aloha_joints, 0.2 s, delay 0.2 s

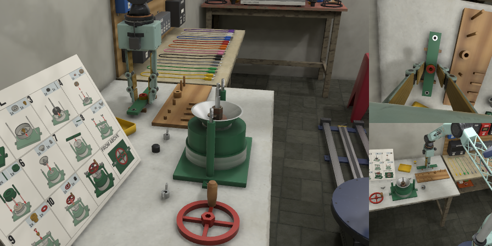R joints -17 63 71 0 46 -73, 957 278 34, 0 0 -100, -100 0 0, 46. Torso joints 145. Camera 560 1462 517, 19 -88 -43, -98 -21 -1
[-0.290, 1.098, 1.245, 0.002, 0.797, -1.281, 0.26, 0.145]

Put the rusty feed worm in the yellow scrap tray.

[-0.290, 1.087, 1.247, 0.003, 0.806, -1.281, 0.34, 0.145]
